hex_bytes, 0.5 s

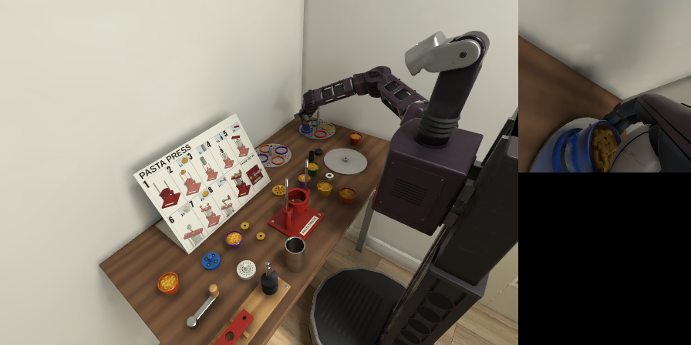R 182 689 1141, 25 97 8, -29 0 96, 43, tips 12 10 104, 20 67 105, 5 66 105, -8 36 47, -18 35 43. Base. Camera 739, -5 65 76, 100 8 0

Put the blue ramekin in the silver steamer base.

815802881800800800A5C80D8017FF800800800800800800800800800800800800800800800
